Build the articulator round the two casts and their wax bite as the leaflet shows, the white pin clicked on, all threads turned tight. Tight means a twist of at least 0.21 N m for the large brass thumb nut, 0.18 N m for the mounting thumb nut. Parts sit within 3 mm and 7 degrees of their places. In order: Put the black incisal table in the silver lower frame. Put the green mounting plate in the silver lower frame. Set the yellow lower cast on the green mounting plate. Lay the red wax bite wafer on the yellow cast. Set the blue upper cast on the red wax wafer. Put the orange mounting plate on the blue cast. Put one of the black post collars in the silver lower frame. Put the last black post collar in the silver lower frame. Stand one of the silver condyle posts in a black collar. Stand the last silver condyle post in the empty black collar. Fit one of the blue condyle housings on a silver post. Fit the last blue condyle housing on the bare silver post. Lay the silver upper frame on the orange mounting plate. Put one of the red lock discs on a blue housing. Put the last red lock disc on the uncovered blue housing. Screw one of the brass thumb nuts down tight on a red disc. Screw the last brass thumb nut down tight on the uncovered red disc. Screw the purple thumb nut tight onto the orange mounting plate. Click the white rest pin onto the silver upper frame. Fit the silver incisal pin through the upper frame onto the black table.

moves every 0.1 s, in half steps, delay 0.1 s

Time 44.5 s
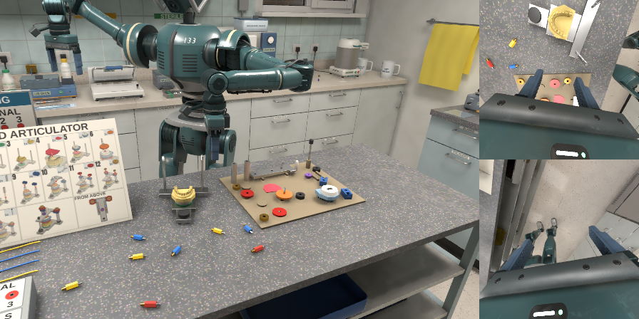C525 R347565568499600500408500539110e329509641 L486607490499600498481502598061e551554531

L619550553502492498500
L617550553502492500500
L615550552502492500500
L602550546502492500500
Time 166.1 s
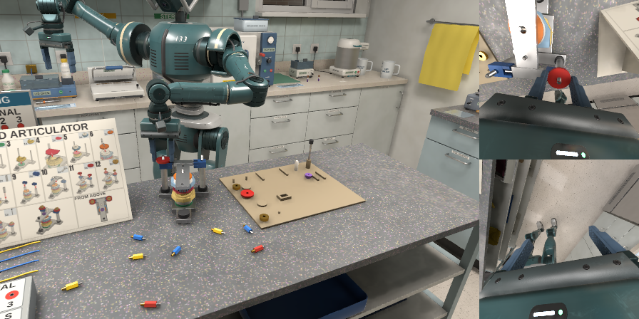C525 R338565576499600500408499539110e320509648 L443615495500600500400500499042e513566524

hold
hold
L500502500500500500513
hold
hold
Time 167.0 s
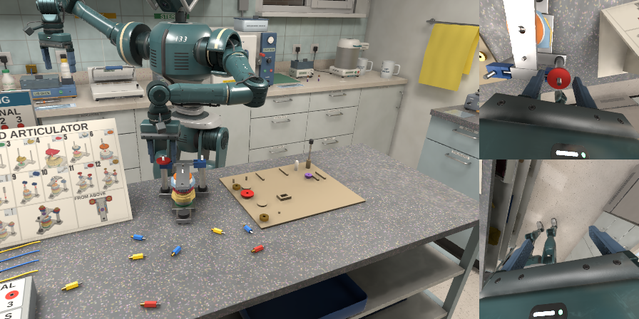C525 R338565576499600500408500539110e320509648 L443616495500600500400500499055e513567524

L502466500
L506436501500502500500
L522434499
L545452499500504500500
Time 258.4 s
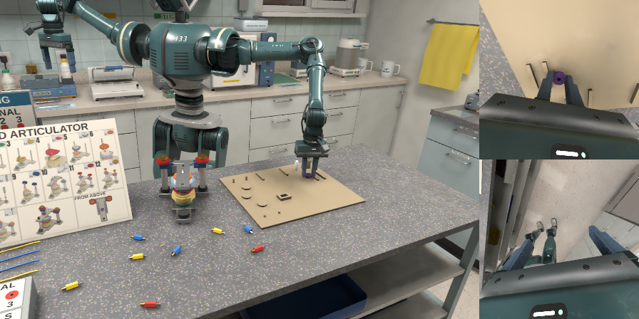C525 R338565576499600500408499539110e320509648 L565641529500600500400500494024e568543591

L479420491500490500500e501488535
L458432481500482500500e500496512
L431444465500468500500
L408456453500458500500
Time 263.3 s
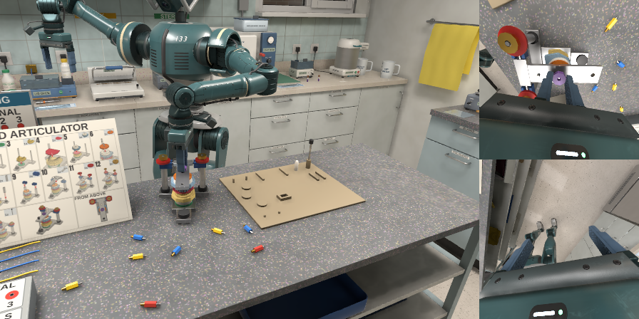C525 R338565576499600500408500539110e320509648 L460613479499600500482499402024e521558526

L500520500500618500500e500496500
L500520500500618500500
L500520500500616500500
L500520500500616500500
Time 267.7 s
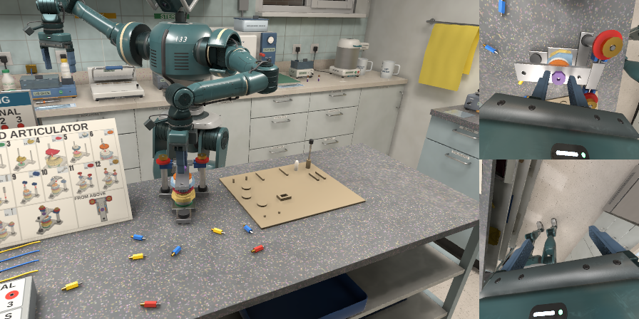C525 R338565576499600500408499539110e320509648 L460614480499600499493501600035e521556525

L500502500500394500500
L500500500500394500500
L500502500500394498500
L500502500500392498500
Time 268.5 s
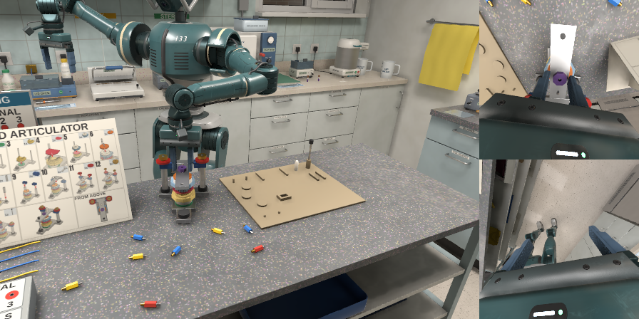C525 R338565576499600500408500539110e320509648 L460614479499600500400499493035e521557525

L500502500500394500500
L500502500500394500500
L500500500500394500500
L500500500500392498500e500496500
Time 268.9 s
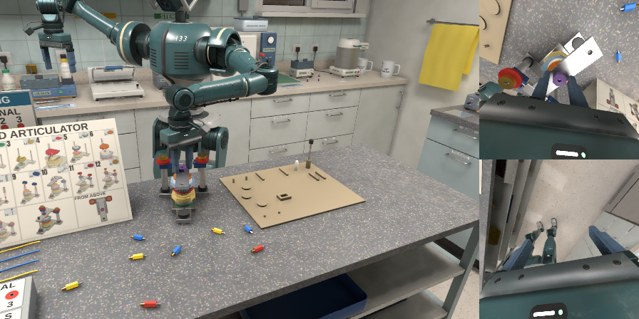C525 R338565576499600500408500539110e320509648 L460614479499600500434499425035e521557526

L500500500500392498500
L500500500500400500500
L500502500500436500500
hold
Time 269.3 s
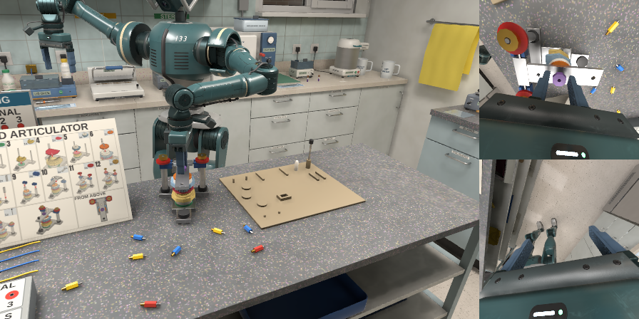C525 R338565576499600500408500539110e320509648 L460614479499600500505500400035e521557526

hold
hold
hold
L498500500
L496500499500500500465
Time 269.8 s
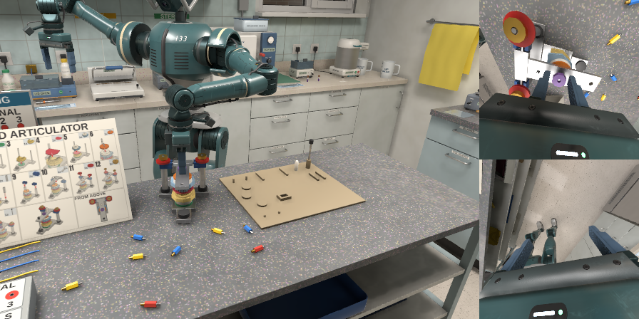C525 R338565576499600500408499539110e320509648 L460615479499600500516500401035e520557526

hold
hold
hold
hold
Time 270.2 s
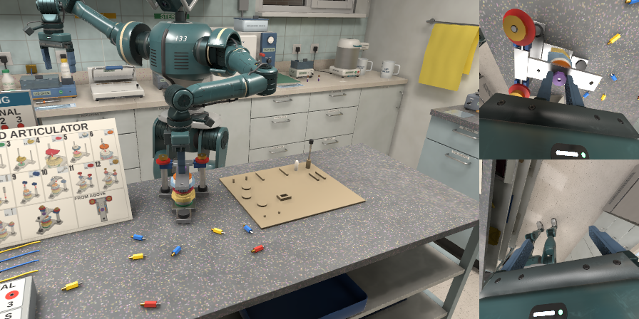C525 R338565576499600500408499539110e320509648 L460615479499600500516500401024e520557525

L504508501
L506516503500508500500
L506518503500546500500
L506518501500590500500
L506518501502612498500
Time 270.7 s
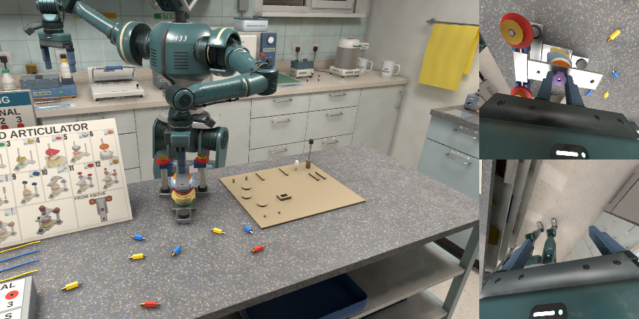C525 R338565576499600500408500539110e320509648 L460615480499600499493499400024e521558526

L504518501500616498500
L504518501500618498500
L504518501500616500500
L504518501502616500500
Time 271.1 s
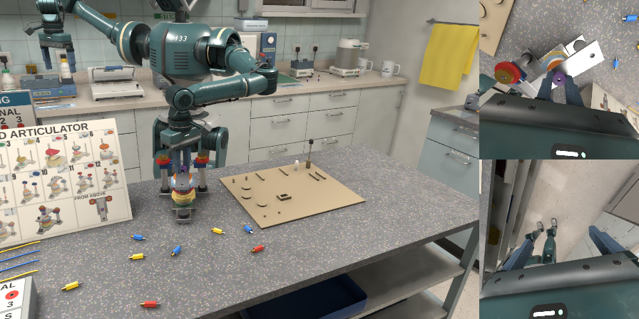C525 R338565576499600500408500539110e320509648 L460615480499600499428499430024e521557526

L504518501502618500500e502496500
L504518501500618500500
L504518501500616500500
L504518501500618500500
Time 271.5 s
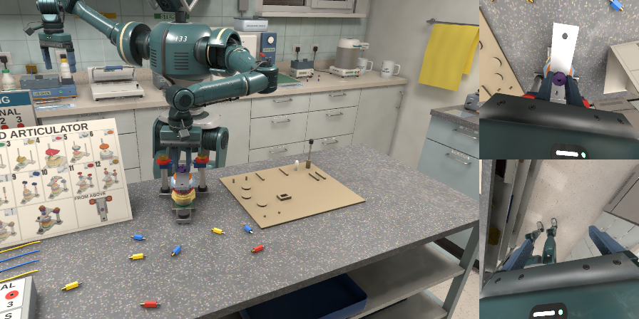C525 R338565576499600500408500539110e320509648 L460615480499600499400499507024e521556526

L504518501502618500500
L502518500502618500500
L502518500502616498500
L502518502500618500500
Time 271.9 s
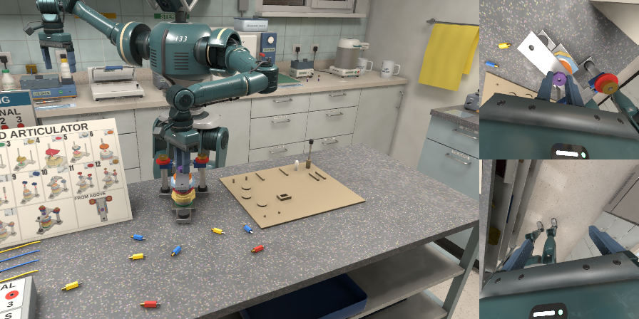C525 R338565576499600500408500539110e320509648 L460615479499600499440500580024e521556526

L504518503502618500500
L504520503502616500500e500500500
L502520502502618498500e498500500
L504520503502618498500
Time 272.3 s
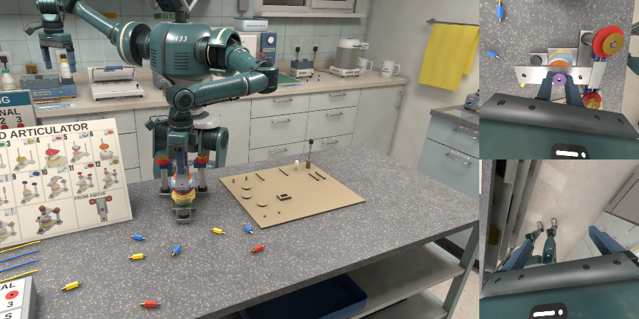C525 R338565576499600500408500539110e320509648 L460615479499600499520501598024e521556526

L504520503502618498500
L504520503502616500500
L504520503502616498500
L504520503502618498500
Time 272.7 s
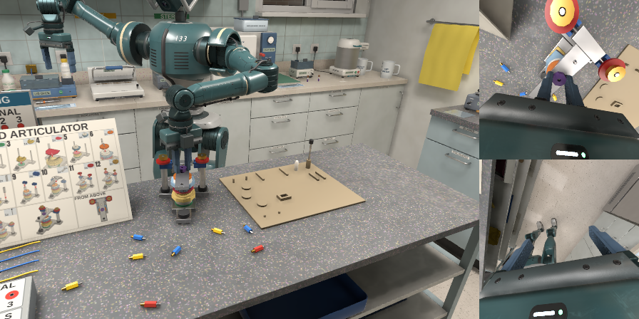C525 R338565576499600500408500539110e320509648 L460615479499600499586502550024e521555526

L504520503502618498500
L504520503502618498500e500498500
L504518503502610498500
L502510500502570498500
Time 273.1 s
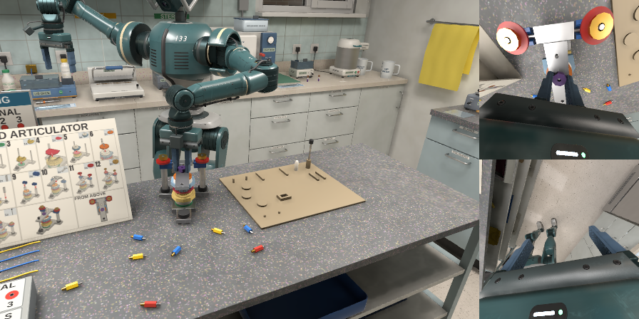C525 R338565576499600500408500540110e320509648 L460615479499600499591501459024e521555525

L500504500502528498500
L500502500
L502502500500500500511
hold
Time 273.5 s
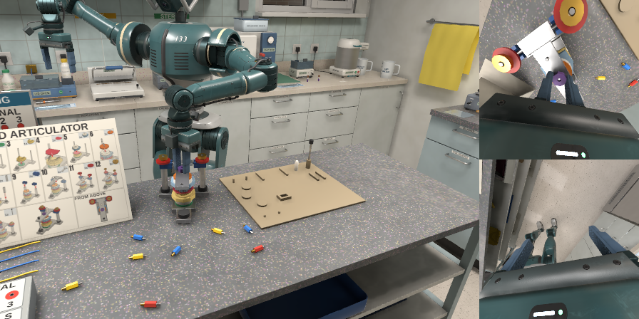C525 R338565576499600500408499539110e320509648 L460615479499600500580501441024e520554525

hold
L500500500
L500500500500492500500
L500500500500454500500
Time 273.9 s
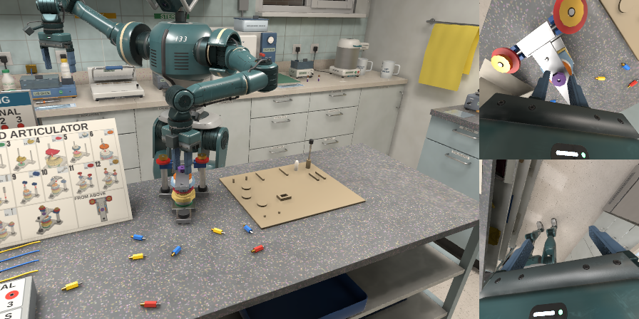C525 R338565576499600500408499539110e320509648 L460615479499600500581501441035e520555525

L500498500500412500500
L500498500500390500500
L500500500500384500500
L500502500500382500500
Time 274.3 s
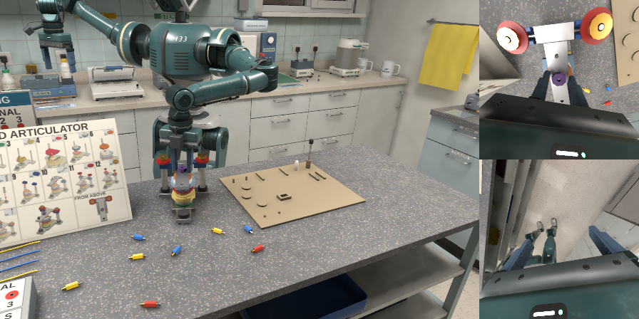C525 R338565576499600500408499539110e320509648 L460615479499600499599501490035e521555525

L500500500500384500500
L500500500500384498500e498498500
L500500500500384498500
L498500500500384500500
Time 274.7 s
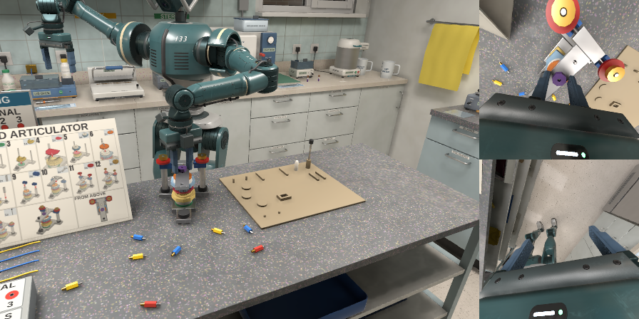C525 R338565576499600500408500539110e320509648 L460615479499600500573501568035e521555525

L500502500500384500500
L500500500500384500500e502496500
L500500500500384500500
L500498500500386500500
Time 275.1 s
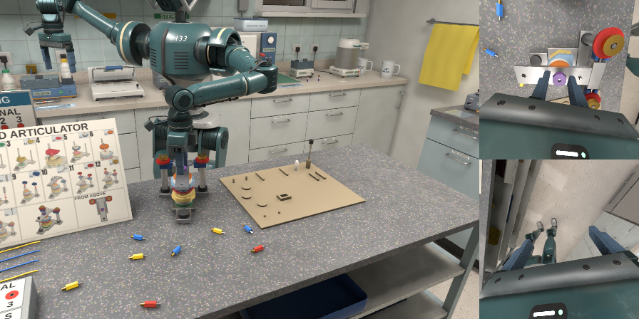C525 R338565576499600500408500539110e320509648 L460615479499600500497500600035e520555525

L500500500500384500500
L500502500500384500500
L500502500500384500500
L500500500500384498500
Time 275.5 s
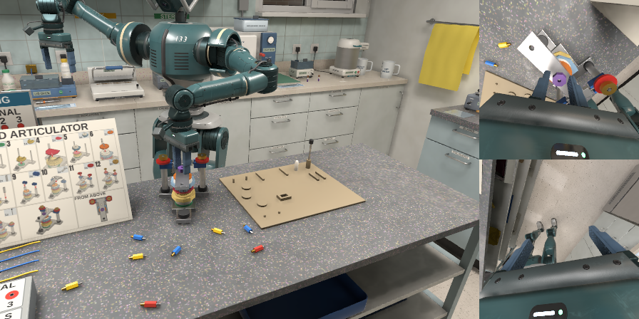C525 R338565576499600500408500539110e320509648 L460615479499600500424499564035e520556525

L500500500500384498500
L500500500500384500500
L500500500500384500500e500498500
L500500500500384500500
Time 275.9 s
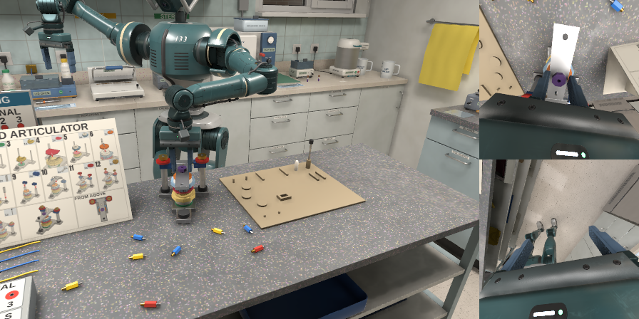C525 R338565576499600500408500539110e320509648 L460615479499600500401499486035e520557525

L500500500500384500500
L500502500500384498500
L500500500500384498500
L500500500500384500500e502496500
